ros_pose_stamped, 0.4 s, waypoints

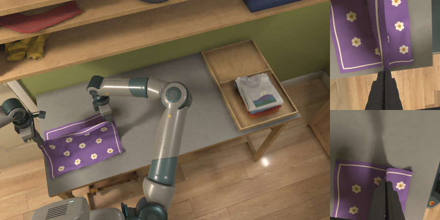R 570 -171 959, -11 0 -99, -99 -6 11, 3. L 556 155 970, -10 0 -99, -99 -6 10, 2. Base. Camera -116 -239 2191, 47 -14 -87, -30 -95 -1
right_pose: {position: {x: 0.5700, y: -0.1713, z: 0.9587}, orientation: {x: 0.727, y: -0.685, z: -0.038, w: 0.037}}
right_gripper: {position: 0.0025}
left_pose: {position: {x: 0.5558, y: 0.1546, z: 0.9697}, orientation: {x: 0.726, y: -0.686, z: -0.036, w: 0.036}}
left_gripper: {position: 0.0022}
base: {forward: 0.0000, left: 0.0000, turn_left: 0.000}

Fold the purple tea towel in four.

right_pose: {position: {x: 0.5738, y: -0.1715, z: 0.9532}, orientation: {x: 0.726, y: -0.685, z: -0.037, w: 0.039}}
right_gripper: {position: 0.0000}
left_pose: {position: {x: 0.5597, y: 0.1545, z: 0.9639}, orientation: {x: 0.726, y: -0.686, z: -0.034, w: 0.036}}
left_gripper: {position: 0.0041}
base: {forward: 0.0002, left: 0.0000, turn_left: 0.000}
